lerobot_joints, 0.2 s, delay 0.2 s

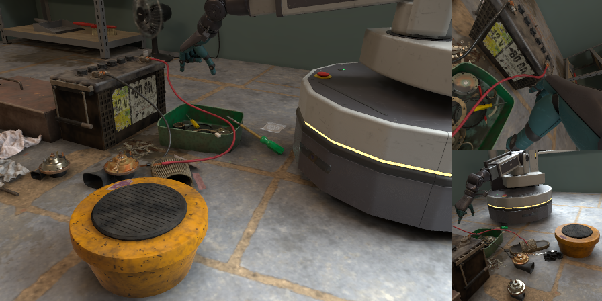R joints 43 80 58 -19 -48 3, 473 -460 214, -25 -15 -96, 71 -70 -8, 65, tips 15 -10 122, 16 103 119, 6 36 87, -9 31 78, -19 32 70. Torso joints 16. Camera 793 685 517, -31 -84 -45, -94 34 3
{"j1.pos": 43.3, "j2.pos": 79.6, "j3.pos": 57.6, "j4.pos": -18.8, "j5.pos": -47.7, "j6.pos": 3.4, "grip.pos": 70, "thumb_x.pos": 15.3, "thumb_y.pos": -10.1, "thumb_z.pos": 121.9, "index_x.pos": 15.6, "index_y.pos": 103.1, "index_z.pos": 118.6, "middle_x.pos": 6.1, "middle_y.pos": 36.4, "middle_z.pos": 86.7, "ring_x.pos": -9.0, "ring_y.pos": 31.2, "ring_z.pos": 78.4, "little_x.pos": -18.7, "little_y.pos": 32.0, "little_z.pos": 70.4, "t1.pos": 15.9}

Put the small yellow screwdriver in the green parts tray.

{"j1.pos": 42.9, "j2.pos": 84.7, "j3.pos": 50.6, "j4.pos": -17.8, "j5.pos": -52.8, "j6.pos": 1.8, "grip.pos": 70, "thumb_x.pos": 14.9, "thumb_y.pos": -10.0, "thumb_z.pos": 121.9, "index_x.pos": 15.5, "index_y.pos": 103.2, "index_z.pos": 118.6, "middle_x.pos": 6.1, "middle_y.pos": 36.6, "middle_z.pos": 86.9, "ring_x.pos": -9.1, "ring_y.pos": 31.7, "ring_z.pos": 77.0, "little_x.pos": -18.2, "little_y.pos": 32.2, "little_z.pos": 70.5, "t1.pos": 15.9}
